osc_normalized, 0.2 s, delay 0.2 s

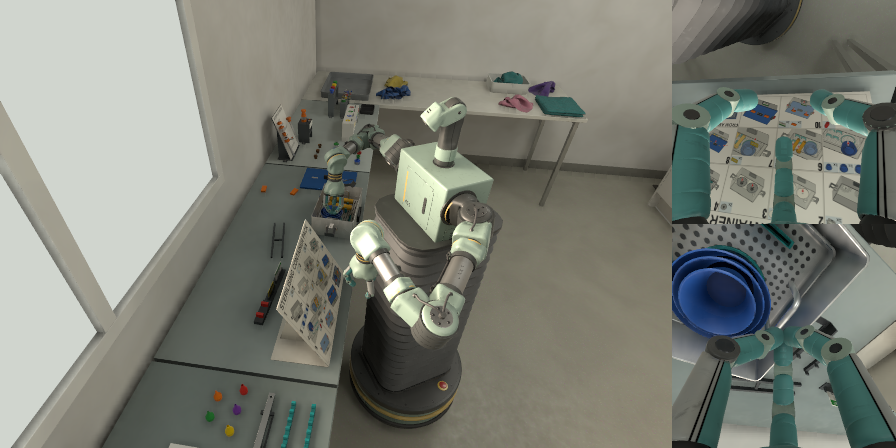R 243 -385 127, 8 13 -99, 46 88 16, 0, tips 0 -8 146, 6 3 147, -7 3 147. L 353 148 240, -10 -14 -99, 11 98 -15, 54, tips 0 35 146, 30 -17 147, -31 -18 147. Base. Camera 758 874 1143, -30 -72 -63, -93 37 2

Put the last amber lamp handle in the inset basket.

[0.002, -0.004, -0.003, 0.000, 0.000, 0.000, 1.00, 0.000, 0.000, 0.000, 0.000, 0.000, 0.000, 0.000, 0.000, 0.000, 0.000, 0.000, 0.000, 0.000, 0.000, 0.000, 0.24, 0.000, 0.000, 0.000, 0.000, 0.000, 0.000, 0.000, 0.000, 0.000, 0.000, 0.000, 0.000]
